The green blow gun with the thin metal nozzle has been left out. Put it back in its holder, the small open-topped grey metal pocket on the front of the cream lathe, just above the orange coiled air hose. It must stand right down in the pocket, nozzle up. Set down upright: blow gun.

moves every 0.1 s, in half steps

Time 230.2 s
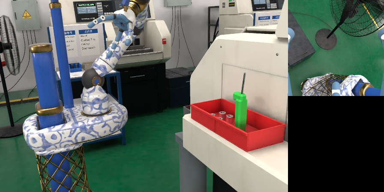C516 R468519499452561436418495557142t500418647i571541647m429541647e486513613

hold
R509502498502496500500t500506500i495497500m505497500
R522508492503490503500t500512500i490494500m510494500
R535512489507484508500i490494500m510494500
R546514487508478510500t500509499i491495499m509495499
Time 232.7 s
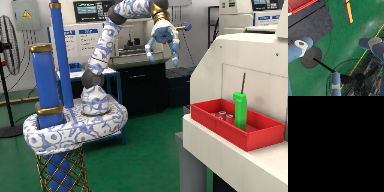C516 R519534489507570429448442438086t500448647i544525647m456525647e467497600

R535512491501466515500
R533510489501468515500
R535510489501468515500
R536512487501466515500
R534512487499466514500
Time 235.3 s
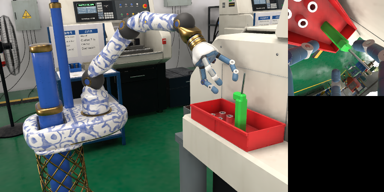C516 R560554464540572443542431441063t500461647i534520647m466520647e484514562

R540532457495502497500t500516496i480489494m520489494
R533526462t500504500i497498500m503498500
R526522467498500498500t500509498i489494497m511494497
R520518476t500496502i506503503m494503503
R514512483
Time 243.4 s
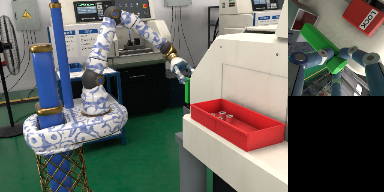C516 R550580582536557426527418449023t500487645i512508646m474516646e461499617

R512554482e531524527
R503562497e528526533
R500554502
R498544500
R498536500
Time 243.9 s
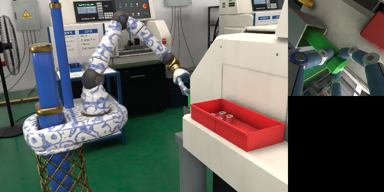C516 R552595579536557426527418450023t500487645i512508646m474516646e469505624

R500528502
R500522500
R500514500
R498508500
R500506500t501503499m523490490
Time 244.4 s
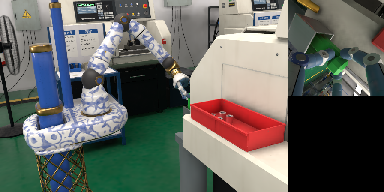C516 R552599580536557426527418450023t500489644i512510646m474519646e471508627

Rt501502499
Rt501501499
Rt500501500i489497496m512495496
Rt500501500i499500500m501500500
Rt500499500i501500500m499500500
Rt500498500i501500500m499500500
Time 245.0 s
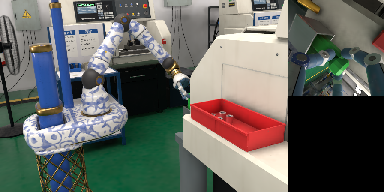C516 R552600580536557426527418450026t500490644i513511647m472521647e471508627

Rt500496500i501500499m499500499
Rt500496500i502501499m498500499
Rt500485501i512505500m492501500
Rt500480502i518508500m485504500
Rt500481502i516506501m486504501
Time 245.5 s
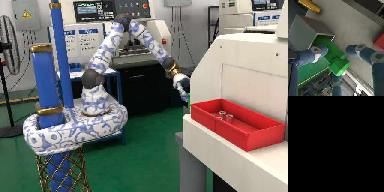C516 R552600580536557426527418450053t500472646i526516646m462523646e471508627

Rt500488501m493502500
Rm500499500
R500500500m504498500
R496498507m504497500
R491494521m504497500
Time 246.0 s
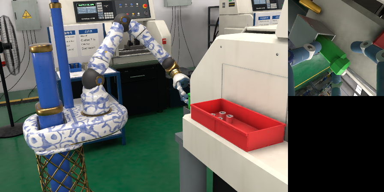C516 R551600581536557426527418450063t500463647i532518647m461523647e471508627

R484488535m504497500
R478482546m505497500
R474474556m505497500
R472468564m504498500
R472468562
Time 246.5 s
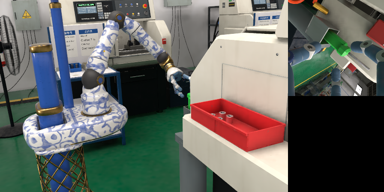C516 R545594593537557426527418450059t500463646i532518647m466519647e463504627

R476468554
R480472545
R485478532
R492486519
hold
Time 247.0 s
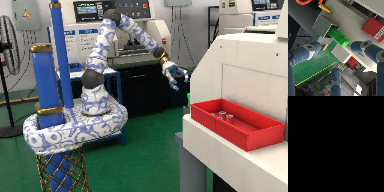C516 R540587604536557426527418450058t500463646i532518647m467519647e458501627

R500500502
hold
hold
hold
hold
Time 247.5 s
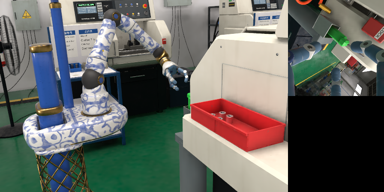C516 R540587604536557426527418450058t500463646i532518647m467519647e458501627

hold
hold
hold
hold
hold
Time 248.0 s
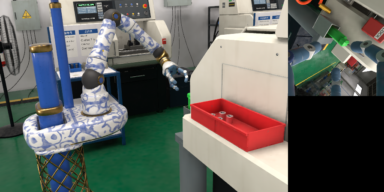C516 R540587604536557426527418450058t500463646i532518647m467519647e458501627

done
